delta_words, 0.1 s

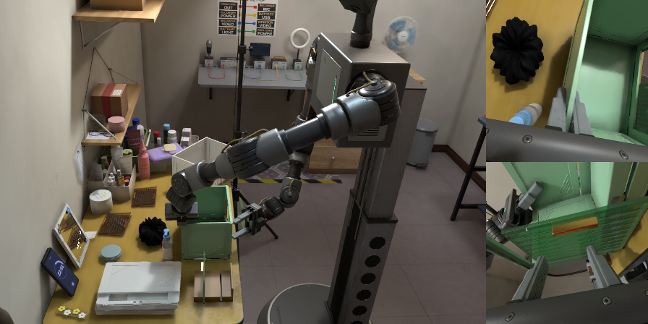R 24 1003 1272, -71 -1 -71, 1 100 -3, 56. L -166 962 1245, -5 86 50, 99 0 10, 5. Base. Camera 1091, 3 49 87, 100 -5 0

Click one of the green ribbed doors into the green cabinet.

R left 1 down 9 away 12 L right 1 tipaway 0 close 5 B500500500
